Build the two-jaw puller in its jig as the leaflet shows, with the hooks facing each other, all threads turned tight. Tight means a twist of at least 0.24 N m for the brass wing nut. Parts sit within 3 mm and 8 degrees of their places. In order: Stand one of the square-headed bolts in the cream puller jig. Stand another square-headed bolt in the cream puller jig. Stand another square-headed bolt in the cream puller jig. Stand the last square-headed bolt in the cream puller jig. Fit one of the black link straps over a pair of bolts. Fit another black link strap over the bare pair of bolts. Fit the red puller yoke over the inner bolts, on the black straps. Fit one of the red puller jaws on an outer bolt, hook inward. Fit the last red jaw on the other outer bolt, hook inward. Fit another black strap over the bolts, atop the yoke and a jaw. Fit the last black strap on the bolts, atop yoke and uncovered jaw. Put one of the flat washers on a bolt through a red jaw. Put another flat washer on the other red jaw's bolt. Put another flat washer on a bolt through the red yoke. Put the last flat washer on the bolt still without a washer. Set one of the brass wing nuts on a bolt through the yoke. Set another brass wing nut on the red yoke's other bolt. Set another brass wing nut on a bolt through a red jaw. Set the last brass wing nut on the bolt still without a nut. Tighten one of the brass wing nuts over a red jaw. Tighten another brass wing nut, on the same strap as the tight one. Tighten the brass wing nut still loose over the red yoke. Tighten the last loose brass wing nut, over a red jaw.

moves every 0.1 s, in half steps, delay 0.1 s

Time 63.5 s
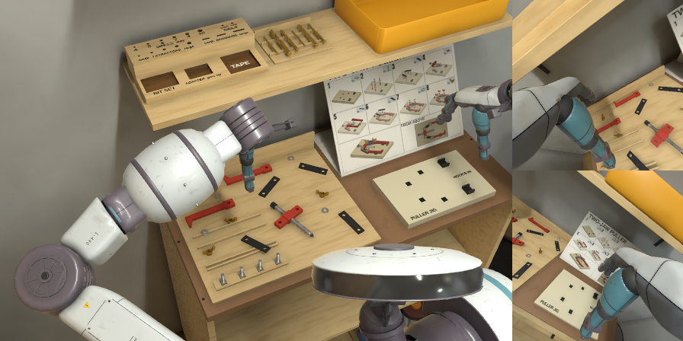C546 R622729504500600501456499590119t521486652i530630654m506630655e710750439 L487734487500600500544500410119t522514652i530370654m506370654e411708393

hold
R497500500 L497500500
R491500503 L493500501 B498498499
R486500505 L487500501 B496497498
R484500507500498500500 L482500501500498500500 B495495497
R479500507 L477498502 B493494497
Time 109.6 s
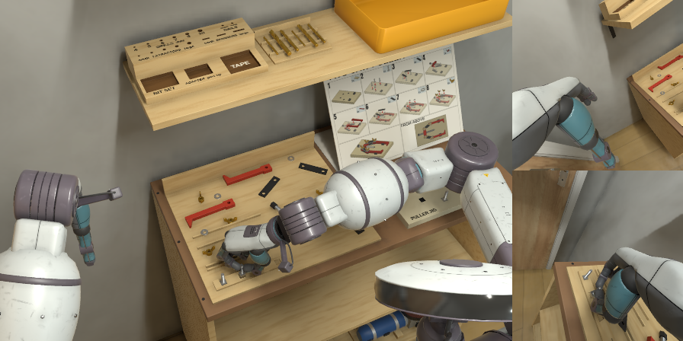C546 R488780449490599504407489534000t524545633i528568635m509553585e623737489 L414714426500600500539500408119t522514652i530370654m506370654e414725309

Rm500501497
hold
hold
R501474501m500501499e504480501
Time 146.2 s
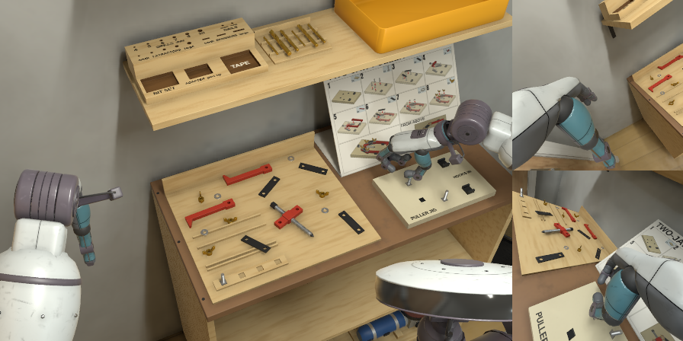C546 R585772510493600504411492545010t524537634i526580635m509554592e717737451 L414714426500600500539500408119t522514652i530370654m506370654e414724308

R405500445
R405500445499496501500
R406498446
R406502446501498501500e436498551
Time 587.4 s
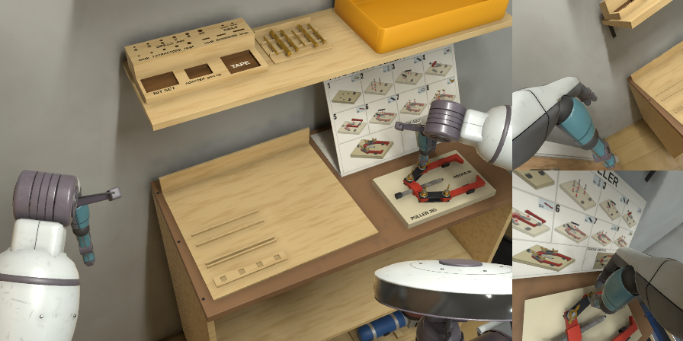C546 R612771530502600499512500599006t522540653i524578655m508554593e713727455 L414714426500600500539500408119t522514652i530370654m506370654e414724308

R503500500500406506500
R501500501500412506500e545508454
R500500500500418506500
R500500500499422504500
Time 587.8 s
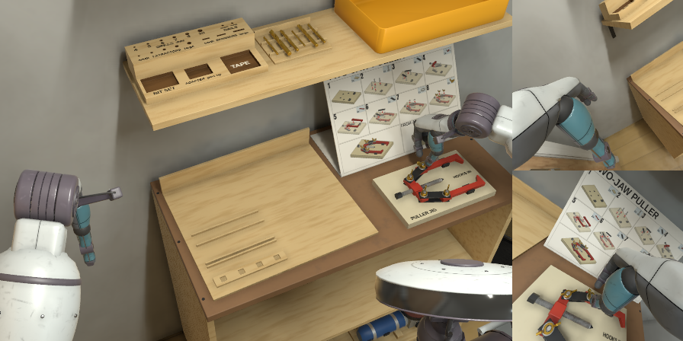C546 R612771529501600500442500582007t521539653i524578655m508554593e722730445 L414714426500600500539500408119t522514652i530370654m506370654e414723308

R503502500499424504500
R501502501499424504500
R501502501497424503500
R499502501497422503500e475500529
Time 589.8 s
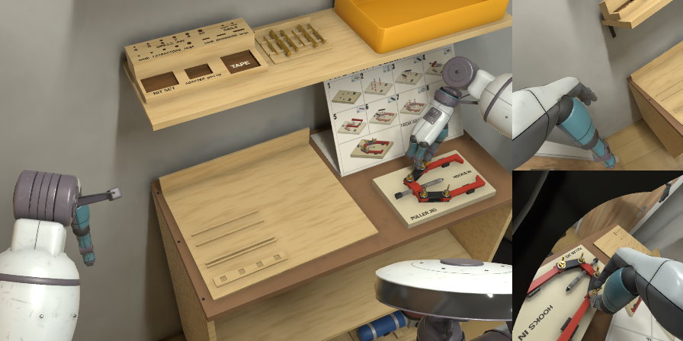C546 R612775530502600500410502456007t521539653i524578655m508554593e705732462 L414714426500600500539500408119t522514652i530370654m506370654e414723307

R501498499503604503500i500499500
R501498499503596503500
R501498499503586503500e552496444
R500498500503580503500
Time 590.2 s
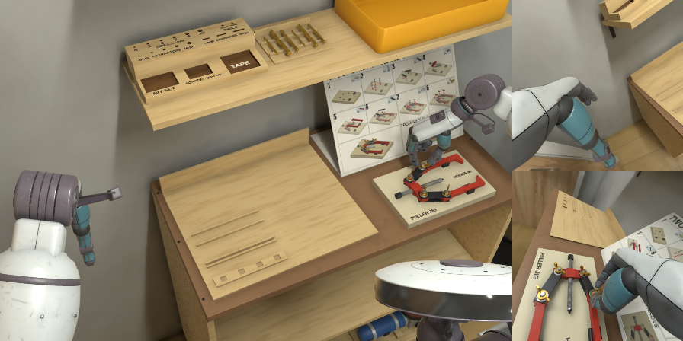C546 R613775530502600499405502532007t521538653i524578655m508554593e718732450 L414713426500600500539500408119t522514652i530370654m506370654e414723308

R499500499503578503500i500498499
R499502499503576503500t501501500
R500500500504576501500
R499498499503576500500e503492497
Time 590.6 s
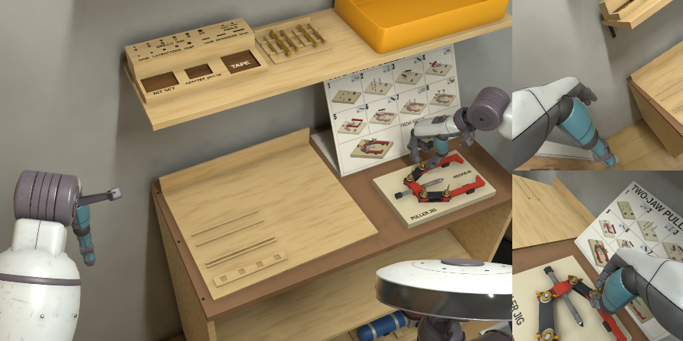C546 R613775530500600499432501574007t521538653i524577654m508554593e723732445 L414714426500600500539500408119t522514652i530370654m506370654e414723307

R499498499503576500500t502502500
R499498499501580499500
R499500499501588499500
R497500500501596499500i499500500
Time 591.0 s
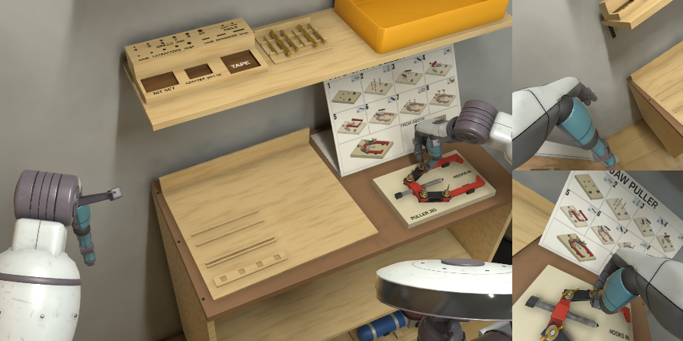C546 R613775529499600499486501599006t521539653i524576654m508554593e719731449 L414714426500600500539500408119t522514652i530370654m506370654e414723307

R497500500501602496500t502502500e431484570
R496500501500606494500i499500501
R496498501500606494500e407484579
R497500500500594494500e416478565
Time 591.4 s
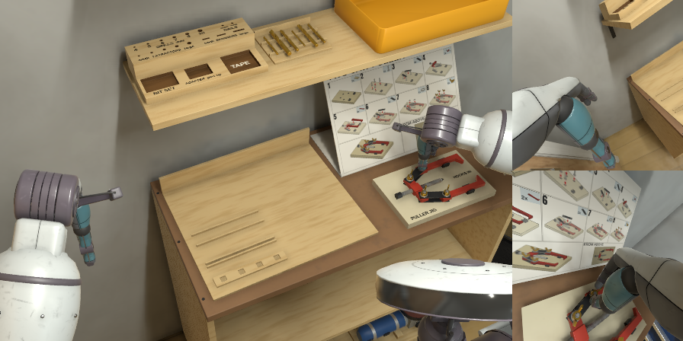C546 R613775529498600500559501581006t521539653i523577655m508554593e704728463 L414714426500600500539500408119t522514652i530370654m506370654e414723307

R497498500500556494500i500500499
R499498501t503501500
hold
Ri500501500
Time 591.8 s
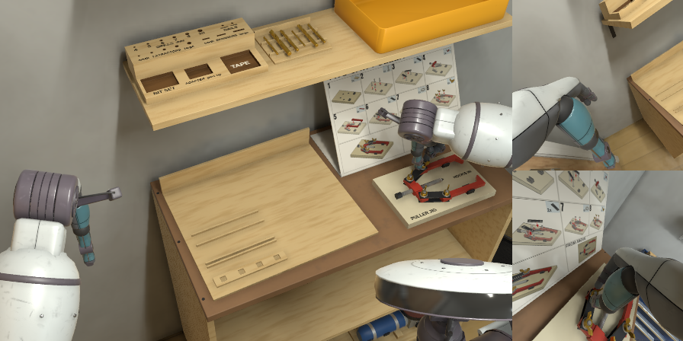C546 R613775529500600500576500565006t522539654i524577654m508554593e697726468 L414714426500600500539500408119t522514652i530370654m506370654e414723307

R499500501500496500500
R499494501500480500500
R500488500500466500500
R503480500500462500500t501501500
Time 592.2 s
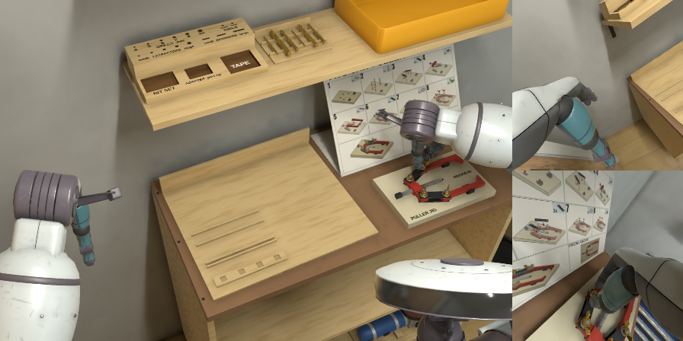C546 R612774530500600500567500574006t523539654i524577654m508554593e700726466 L414714426500600500539500408119t522514652i530370654m506370654e414723307

R501478499501454501500e540492470
R500488500500428503500t499500500e563500447
R500496500499404501500t498499500e579514432
R503498500500398503500
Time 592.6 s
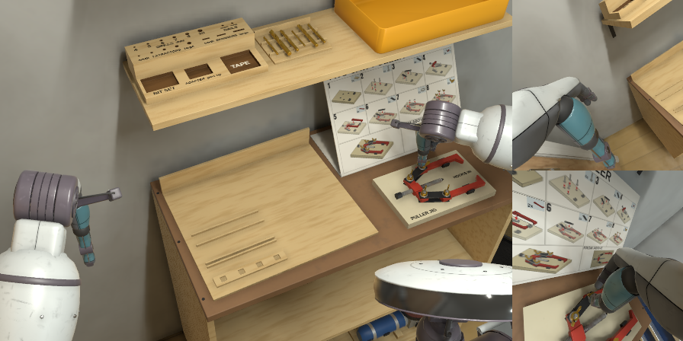C546 R612771530502600500512500599006t522540654i524577655m508554593e711726456 L414714426500600500539500408119t522514652i530370654m506370654e414724308

R504500499500402506500
R503502500500410506500
R501502501499416504500
R501500501499420504500e522506476
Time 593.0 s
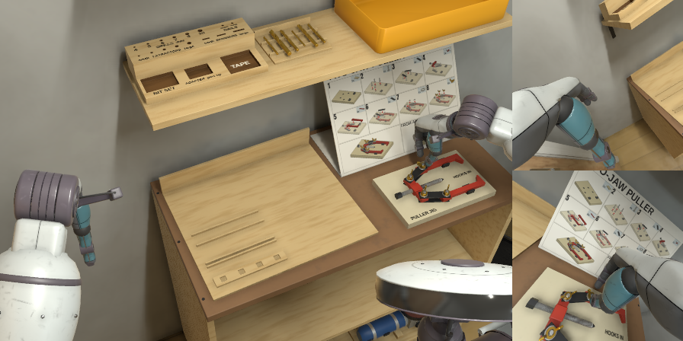C546 R612771529502600500455501589006t522539654i524577655m508554593e721730446 L414714426500600500539500408119t522514652i530370654m506370654e414723308

R501500501499422504500
R500500500499424504500
R500502500499424504500
R499502501497424503500e481498524
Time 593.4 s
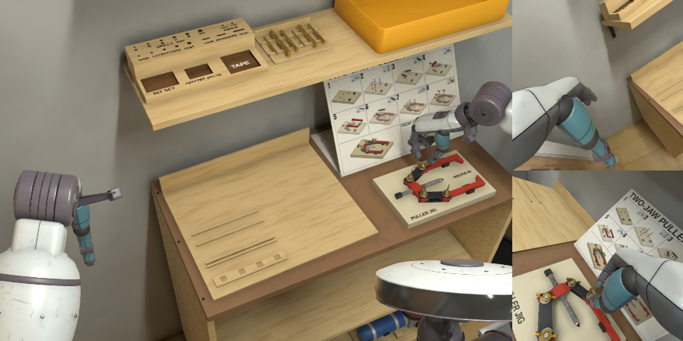C546 R613771529501600501410500544006t522539654i524577655m508554593e721731446 L414714426500600500539500408119t522514652i530370654m506370654e414723308

R499502501497422503500
R499502501499418501500
R500502500497408500500
R500502500496400499500e428498570
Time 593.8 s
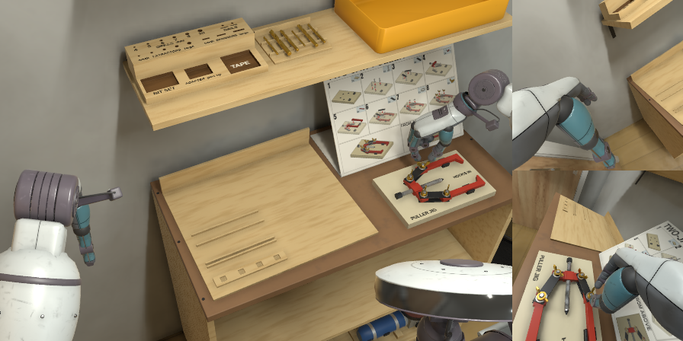C546 R613771530500600502400500490006t522539654i524577655m508554593e713732455 L414714426500600500539500408119t522514652i530370654m506370654e414724308

R497502500496396499500
R497500500496392499500e408494572
R496500499496390499500
R496504499497406497500
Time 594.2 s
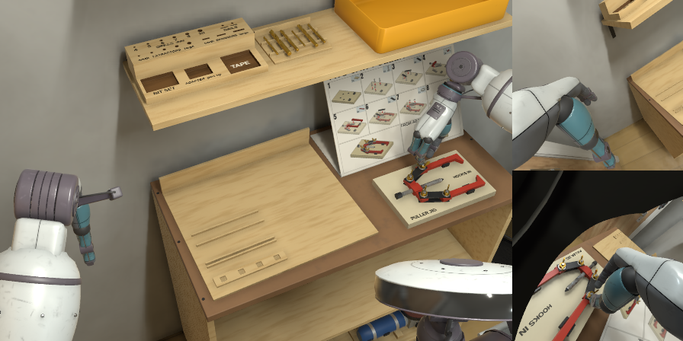C546 R612771530498600501444500417006t521539654i524577655m508554593e696731469 L414714426500600500539500408119t522514652i530370654m506370654e414723308

R499520499499448496500e451500533
R500526500
R503518500
R500506500499516499500
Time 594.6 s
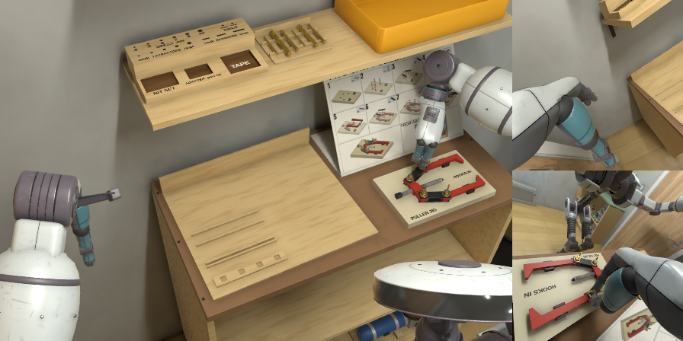C546 R612775530499600501455500411006t521539654i524577655m508554593e690732472 L414714426500600500539500408119t522514652i530370654m506370654e414724308

R499504499499556499500
R501502499499592499500e573502452
R504500499500606500500
R504498499501606501500
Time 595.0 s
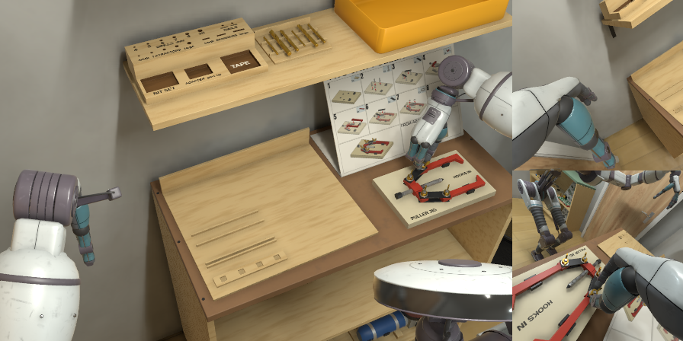C546 R612775530502600500415501448007t521539654i524578655m508554593e703732464 L414714426500600500539500408119t522514652i530370654m506370654e414724308

R501500499503604503500e583498428
R500500500503600503500
R501498499503590503500
R501498499503582503500
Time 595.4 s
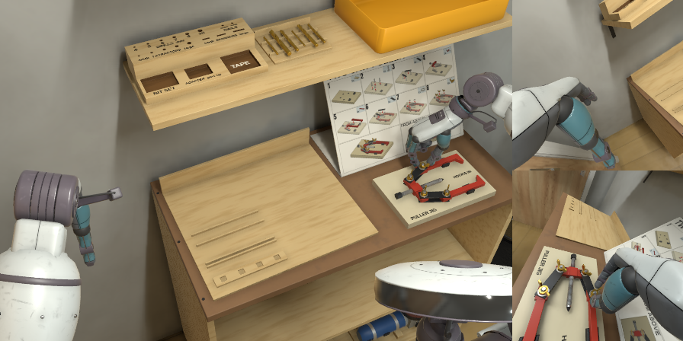C546 R613775530502600499403502525007t521538654i524578655m508554593e717732451 L414714426500600500539500408119t522514652i530370654m506370654e414724308

R499500499503578503500t501501499i499499500e536492460
R499500499503578503500
R500498497504576501500
R499500499503576500500
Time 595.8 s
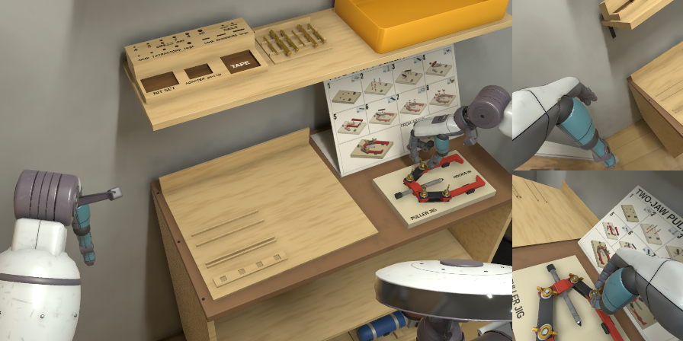C546 R613775529500600499427501569007t521538653i523577655m508554593e723731444 L414714426500600500539500408119t522514652i530370654m506370654e414724308

R499500499501576499500i500499500
R499500499501578499500
R499500499501584499500t502502500
R497500500501592499500
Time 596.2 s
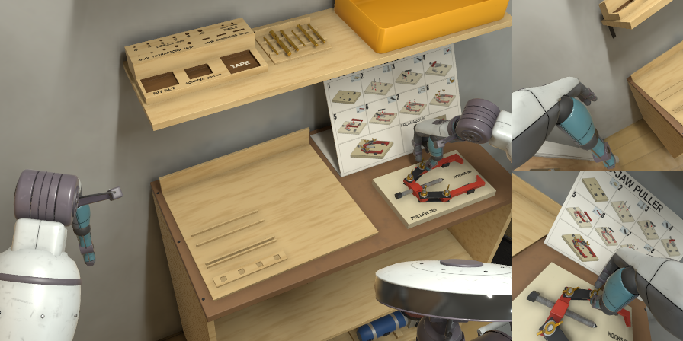C546 R613775529499600499478501597007t521538653i523577655m508554593e720731448 L414714426500600500539500408119t522514652i530370654m506370654e414724308

R497500500501598496500
R497500500501604496500e424484574
R496498501501606496500
R496498501500606494500e408482575
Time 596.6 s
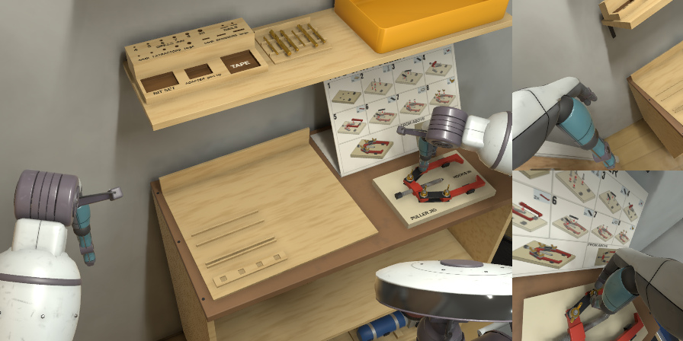C546 R613775529498600500558501581006t521539653i524577655m508554593e707729461 L414714426500600500539500408119t522514652i530370654m506370654e414724308

R497500500500576494500t503502500
R497500500500534494500i500501500
hold
hold
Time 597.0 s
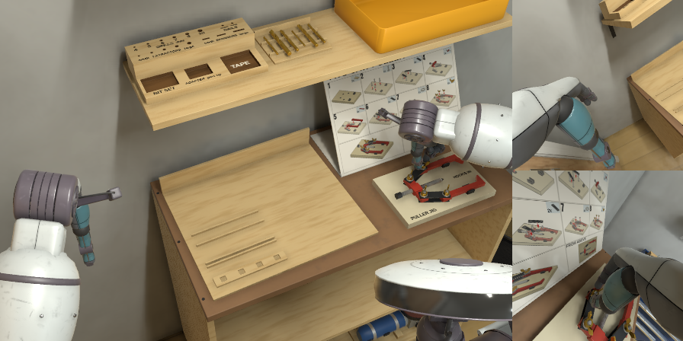C546 R612775529499600501576500564006t522539653i524577655m508554593e698727468 L414714426500600500539500408119t522514652i530370654m506370654e414723307

R501496501499484499500
R500490503499468499500
R501482501500462500500t501501500
R501478499500456500500
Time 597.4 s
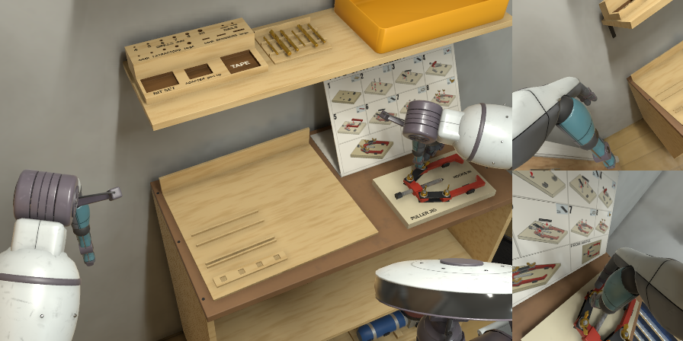C546 R612773530500600500560500580006t523540653i524577655m508554593e701727465 L414714426500600500539500408119t522514652i530370654m506370654e414723307

R501484499500432503500t499500500e557500453
R500494500500406503500e577506433
R503498500500398503500t499499500
R504498499500402503500t499499500
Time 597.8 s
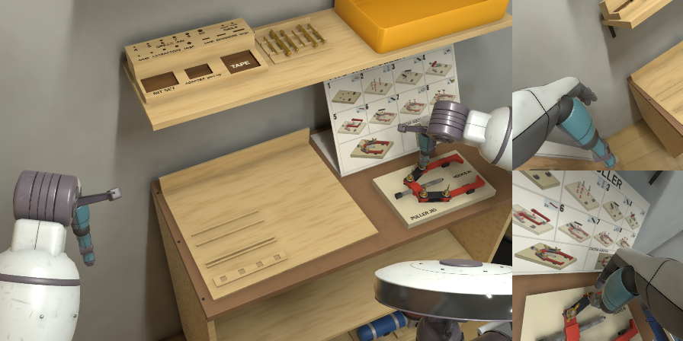C546 R612771530502600499506500600006t522540653i524577655m508554593e714728454 L414714426500600500539500408119t522514652i530370654m506370654e414724308

R503500500500408506500
R500500500500414506500
R500500500499418504500e527504471
R501500501499422504500
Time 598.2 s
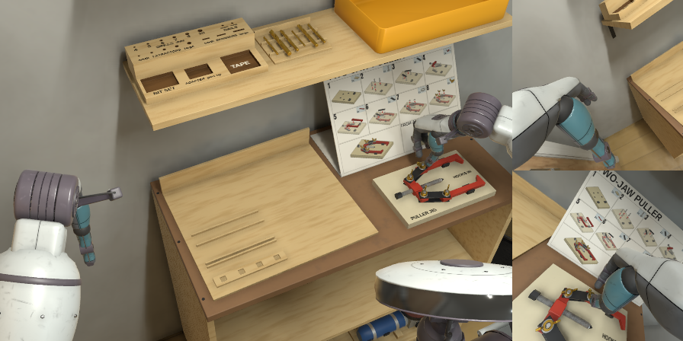C546 R612771529502600500438501579006t522539653i524577655m508554593e722731445 L414714426500600500539500408119t522514652i530370654m506370654e414724308

R501500501499422504500
R501502501499422504500
R500500503499420504500
R499500501497420503500e471502533
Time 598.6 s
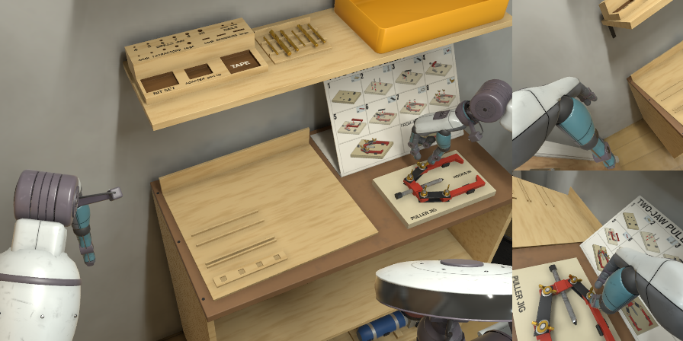C546 R613771530500600501405500531006t522539653i524577655m508554593e720732447 L414714426500600500539500408119t522514652i530370654m506370654e414723308

R499500499496416501500
R499500499497408500500e445498556
R499502501497400500500
R497500500497394500500e415498576
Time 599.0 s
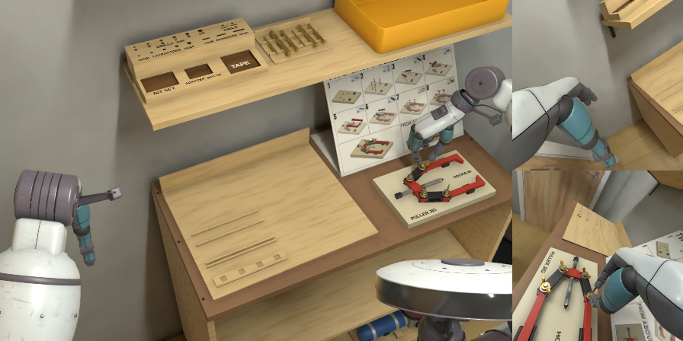C546 R613771530499600502407500463006t522539653i524577655m508554593e710732458 L414713426500600500539500408119t522514652i530370654m506370654e414722307

R497502500496392499500 Le499510504
R497498500497390497500
R496500499497406497500
R499520499496448496500
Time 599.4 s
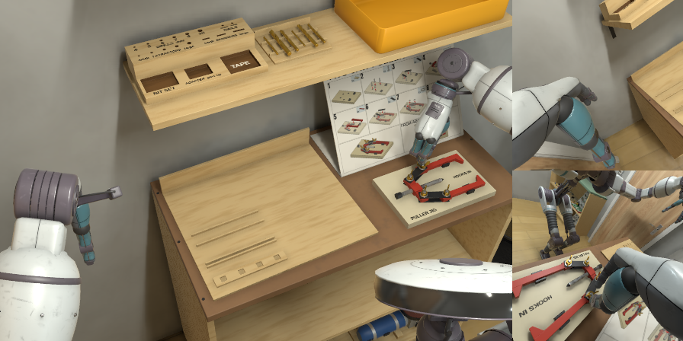C546 R612772530498600501454500411006t522539653i524577655m508554593e692732471 L413714426500600500539500408119t522514652i530370654m506370654e414723308

R500524500499484496500
R501520499
R501510499499516499500
R500502500499556499500e544500471
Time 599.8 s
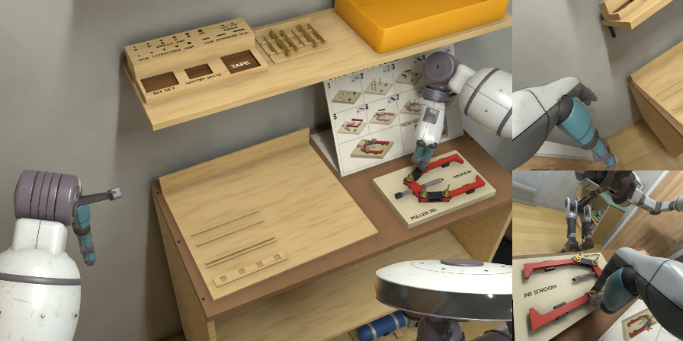C546 R612776530500600500453500412006t522539653i524577655m508554593e691734472 L414714426500600500539500408119t522514652i530370654m506370654e414724308

R500500500501592499500
R503498497503606500500
R504498499501606501500e589498431
R503498500501604504500 Le501496499
